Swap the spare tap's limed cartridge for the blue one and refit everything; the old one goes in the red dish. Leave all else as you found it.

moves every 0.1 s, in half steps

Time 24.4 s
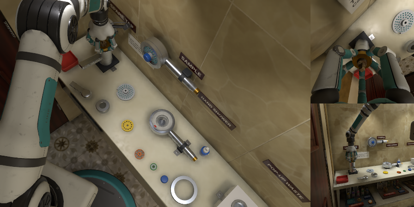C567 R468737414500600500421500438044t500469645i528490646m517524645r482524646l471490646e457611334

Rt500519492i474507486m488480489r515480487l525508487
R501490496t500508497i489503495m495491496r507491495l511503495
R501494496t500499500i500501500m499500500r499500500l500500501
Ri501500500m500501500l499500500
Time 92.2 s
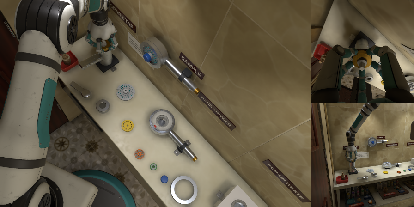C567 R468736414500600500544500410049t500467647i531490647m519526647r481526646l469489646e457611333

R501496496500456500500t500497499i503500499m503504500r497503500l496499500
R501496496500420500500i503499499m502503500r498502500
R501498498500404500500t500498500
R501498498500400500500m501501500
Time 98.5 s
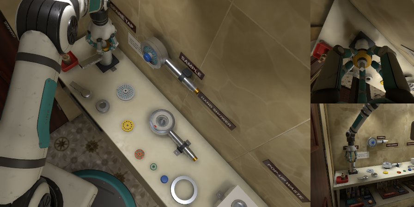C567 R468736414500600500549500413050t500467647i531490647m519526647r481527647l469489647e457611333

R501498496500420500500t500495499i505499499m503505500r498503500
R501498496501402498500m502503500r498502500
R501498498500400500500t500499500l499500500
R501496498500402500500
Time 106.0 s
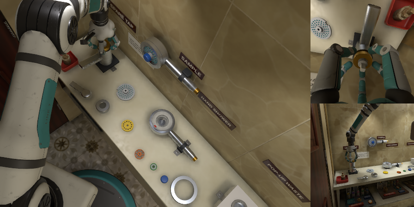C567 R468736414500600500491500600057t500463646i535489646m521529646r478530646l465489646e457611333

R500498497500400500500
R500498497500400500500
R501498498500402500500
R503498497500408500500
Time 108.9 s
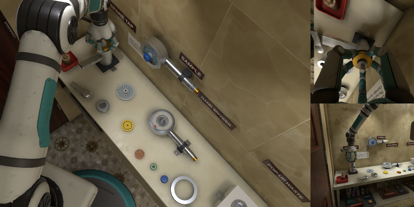C567 R468737415500600500600500509045t500470646i528490645m519524646r483526645l471491645e457612334

R502496494500600500500
R502496494500600500500i483508491m485486490r508481491
R502496494500600500500
R501496493500600500500
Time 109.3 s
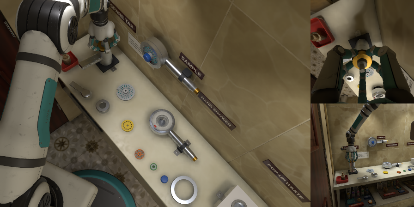C567 R468737415500600500579500438044t500470646i528490645m519523645r483525645l471491645e457612334

R501496493500594500500
R501496496500560500500i484511491m483488490r506480491l519504491
Ri485514492m481490491r503479491l520500491
Ri487516492m480491491r501477491l521497491
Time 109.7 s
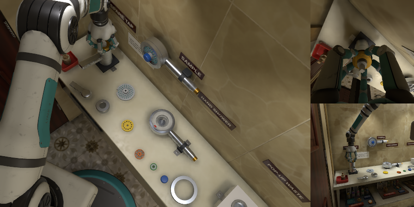C567 R468737415500600500545500411045t500469646i527486645m521521645r487527645l470495645e457612334

Rm479492491l522497491
Rt500511495i488508494m487491493r504484493l516501493
R500496494t500504498i496503498m495497498r501494498l505501498
R500498494t500499500i500499500m501500500r500501500l499502500
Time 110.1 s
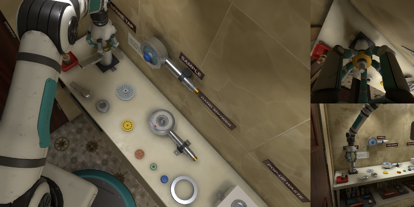C567 R468737414500600500546500411045t500469646i528487645m521521645r487527645l470493645e457612334

hold
Ri500500499m500501500l499501500
Rt500500499i500500499r499500500l499500500
R501494496t500498500i502500500m501503500r497502500l497499500
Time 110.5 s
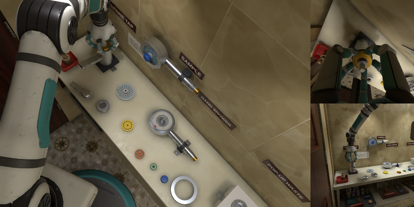C567 R468737414500600500544500410049t500467646i530485645m523523645r486529645l468493646e457612334

R501470496t500493500i507500500m502508500r494505500l494497500
R501444496t500488500i513500501m504512501r491507501l490495501
R502424494500496500500t500487500i515500501m505513501r490508501l489493501
R502424488500490500500t500489500i512499501m505511501r490508501l489494501
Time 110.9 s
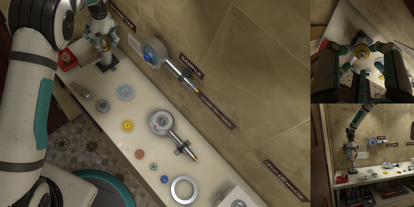C567 R468727414500600500545500411070t500455646i541485646m526533646r478535646l459489646e457605331

R501448477500474500500t500494500
R501478464500458500500m502504500l496498500
R503500450499442502500
R502510439499430502500
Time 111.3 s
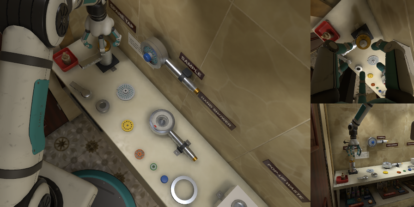C567 R468721405500600500575500434084t500449646i547484646m530540647r471540647l452485647e457595326

R502514433500424500500
R502512433500424500500
R502512433500424500500
R503514434500424500500
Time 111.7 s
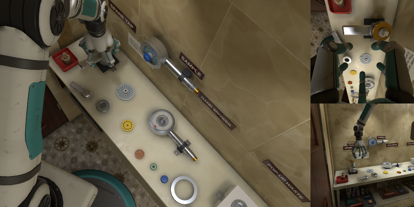C567 R468725391500600500599500486084t500449646i547484646m530541646r471541647l452485647e457588322

R503514434500422500500
R502514433500422500500
R502514433500424500500
R502514433498424499500
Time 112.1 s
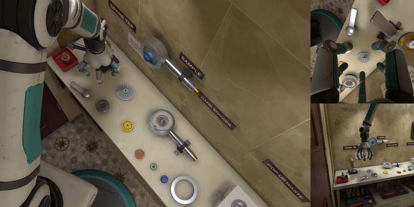C567 R469728376500600501590500543084t500449646i547484646m530541646r471541647l452485647e458583318

R502516436498422499500
R502522436500422500500
R503534434500424500500
R503550434500426500500
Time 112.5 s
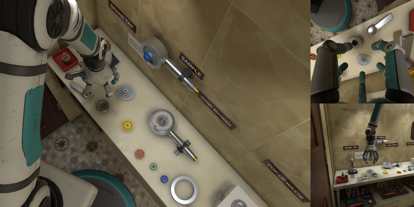C567 R469735362500600500551499586084t500449646i547484646m530541646r471541647l452485647e459581316

R501572446499436502500
R501586459500452500500
R502576476500472500500
R501556490500490500500
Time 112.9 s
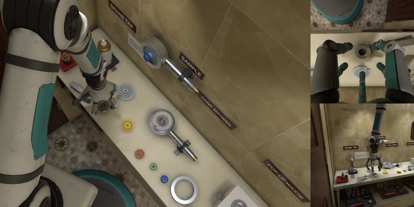C567 R469752356500600500523500597084t500449646i547484646m530541646r471541647l452485647e462591323

R501528496
hold
R500498497
hold
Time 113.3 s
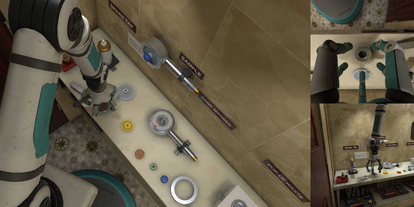C567 R469754355500600500523500597084t500449646i547484646m530541646r471541647l452485647e462594325

R501498498
hold
R501510498t500503500i497501500m498497500r502497500l503501500
R500532500t500506500i494503500m496495500r504494500l507502500
R500544500t500509500i491504500m494492500r506492500l510503500
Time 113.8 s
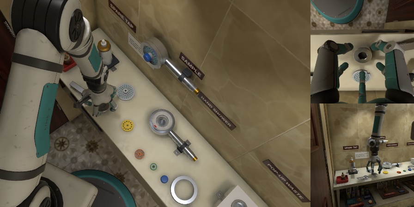C567 R469758355500600500523500597079t500452646i545485646m528538647r473538647l455486647e463598327

R500546500t500511500i489504500m493491500r506491500l511503500
R501534498t500511500i489503500m493491500r506491500l511503500
Rt500511500i489503500m493491500r507490500l511504500
Rt500510500i495501500m496495500r503496500l505502500
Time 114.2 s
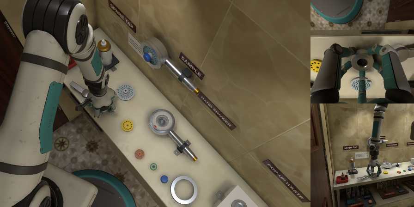C567 R469765356500600500523500597056t500464647i534489647m521529647r479529647l466489647e463604330

Rt500502499i495502498m497496498r503496498l505502498
R500500497t500507496i487504494m492488494r508488494l514504494
Rt500513493i479507490m487481489r514480489l522506489
Rt500516493i478508489m486481489r514480489l523507489
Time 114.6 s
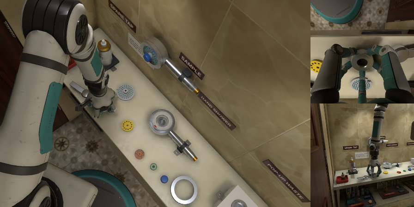C567 R469765356500600500523500597053t500465646i533489646m521528646r480528646l467489647e463604330

Rt500515494i478508490m486482490
hold
hold
R501474498
R501446498
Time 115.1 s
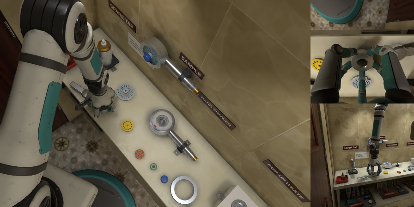C567 R469762356500600500523500597053t500466646i533489646m520528646r480528646l467489647e463602329

R502420501
R500406506
R500402518
R500406534
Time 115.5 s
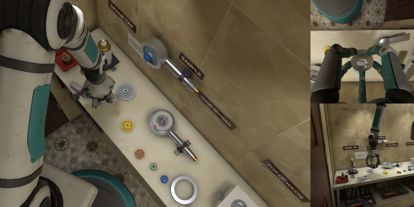C567 R469742359500600500523500597053t500466646i533489646m520528646r480528646l467489647e461587320

R500418555
R500432574
R500448587
R499460594
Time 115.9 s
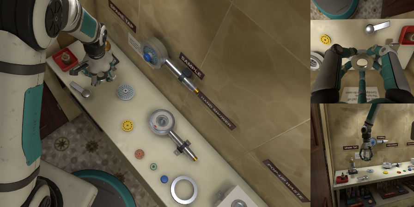C567 R469728376500600500523500597053t500466646i533489646m520528646r480528646l467489647e458582317

R500470597
R500474597
R500474597
R500474597
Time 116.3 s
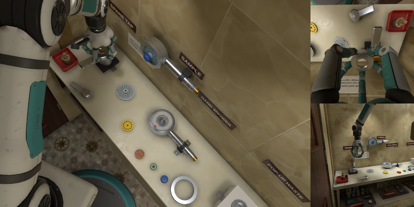C567 R468722398500600500523500597053t500466646i533489646m520528646r480528646l467489647e457590323

R500478589
R501488577
R499514551
R499538526
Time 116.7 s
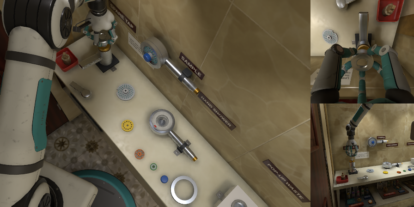C567 R468723413500600499523501597053t500466646i533489646m520528646r480528646l467489647e457601329

R501548508
R502542501
R501524498
R501506496
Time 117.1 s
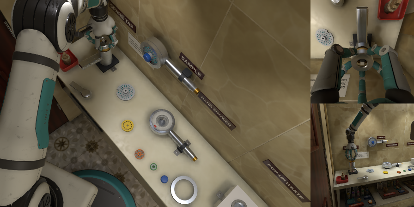C567 R468731414500600500523500597053t500466646i533489646m520528646r480528646l467489647e457608332

hold
hold
Rt500518492i475509488m484479488r516478487l526509487
R501502498t500521490i471510484m482475485r519474484l531511483
R501506498t500522490i470511484m481475484r519473483
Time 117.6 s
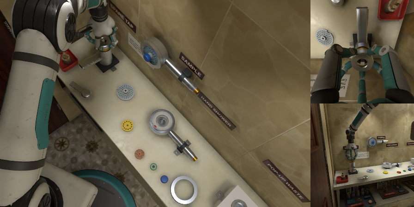C567 R468731414500600500523500597052t500466646i532489646m520528646r480528646l468489646e457608332

R500508497
R500508497m481474484l532510482
R500508497
R501508498
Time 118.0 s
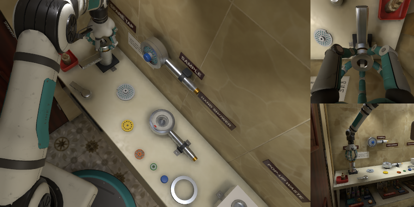C567 R468734414500600500523500597052t500466646i532489646m520528646r480528646l468489646e457609333

R503508497
R503508497
R501508498
R500508497
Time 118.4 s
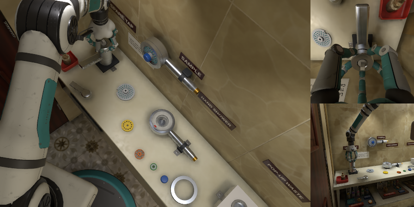C567 R468736414500600500523500597052t500466646i532489646m520528646r480528646l468489646e457611334

R500508497
R501508496
R501512496
R501516496
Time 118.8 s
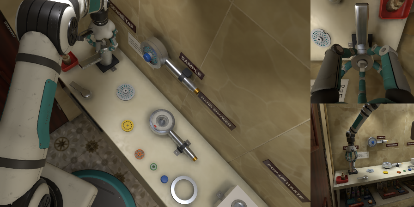C567 R468737415500600500523500597052t500466646i532489646m520528646r480528646l468489646e457612334

R501520496
R501524496
R501528496i469510483l531510483
R501530496
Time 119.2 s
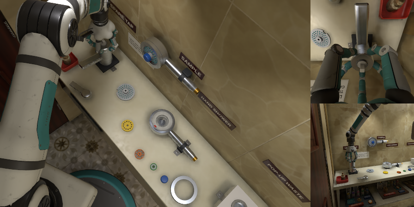C567 R468737415500600501523499597052t500466646i532489646m520527646r480527646l468489646e457613334

R501530496
hold
hold
R501516496
R501504496
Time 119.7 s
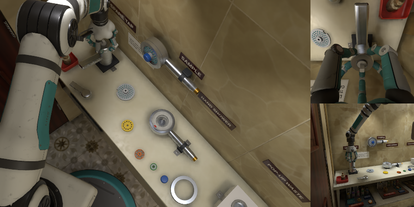C567 R468737415500600500523500597052t500466646i532489645m520527646r480527646l468489646e457613334

R501496496
R501492496
R501490496
hold
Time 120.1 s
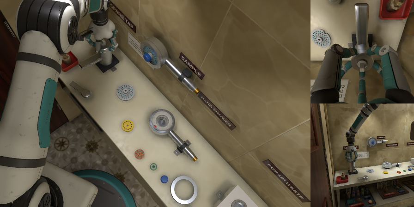C567 R468737415500600500523500597052t500466646i532489646m520527646r480528646l468489646e457612334

hold
R501494496t500511495i484506493m490486493r510486493l517506493
Rt500499500i499500500m500499500r500499500l501500500
Ri500499500m500501500r499500500l499500500
Ri500499500
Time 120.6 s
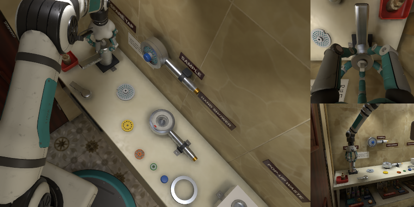C567 R468736414500600500523500597056t500464646i534489646m521529647r479529647l466489647e457611334

Rt500500499m500500499r500500499
Rt500499500i500500499l500500499
Rt500495500i504499499m503503499r498503499l496498499
R501494498t500491501i510497500m506507500r494508500l490496500
R500474497m506508501l491497501
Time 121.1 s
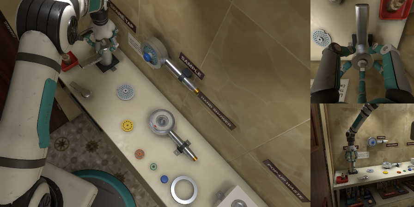C567 R468736414500600500523500597065t500459646i538487646m524533646r476533646l462487646e457611333

R501452496i506499501m503505501r497505501
R500432494500502500500t500498500l498500500
R498428487500506500500
R489450470500522500500
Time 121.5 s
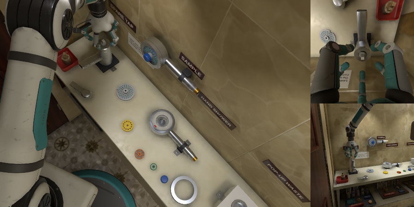C567 R468723413500600500525500597076t500454646i544486647m527537647r473538647l456486646e456602330

R481482448500540500500
R474504428500556500500
R470514414500566500500
R467518406499570502500
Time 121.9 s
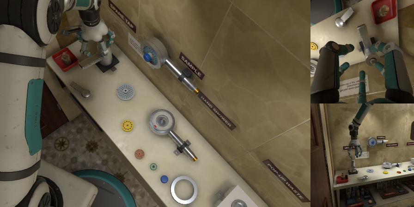C567 R462723399500600501561499580076t500454646i544486647m527537647r473538647l456486646e454590324

R465520408499570502500
R467528409500570500500
R469540413500568500500
R471556423499560502500
